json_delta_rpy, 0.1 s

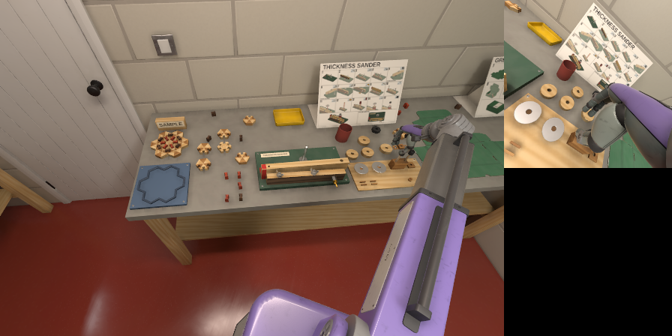R 806 -144 147, -1 1 -100, 91 42 -1, 32, tips 15 24 122, 23 71 123, 6 71 123, -8 31 78, -18 32 70. Base. Camera 27 195 828, 57 20 -80, 33 -94 0

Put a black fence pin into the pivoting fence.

{"arm": {"position": {"x": 5.1, "y": -10.7, "z": -6.3}, "rotation": {"roll": 0.0, "pitch": -0.4, "yaw": -0.4}}}
